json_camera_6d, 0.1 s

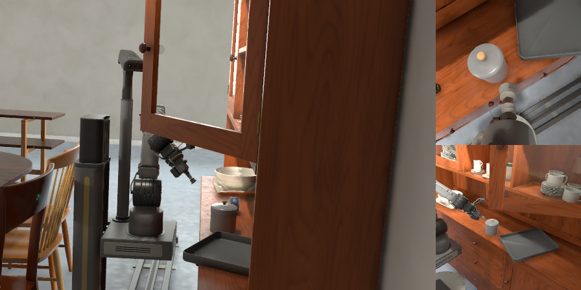R -86 135 1916, 63 77 -13, -33 10 -94, 40. Base. Camera 1420, 6 -99 -15
{"arm": {"position": [-0.086, 0.135, 1.916], "rotation": [0.706, -0.635, -0.315, -0.326, 0.104, -0.940], "gripper": 0.040}, "base": [0.000, 0.000, 0.000]}

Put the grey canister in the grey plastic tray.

{"arm": {"position": [-0.082, 0.148, 1.919], "rotation": [0.669, -0.659, -0.343, -0.289, 0.195, -0.937], "gripper": 0.040}, "base": [0.000, 0.000, 0.000]}
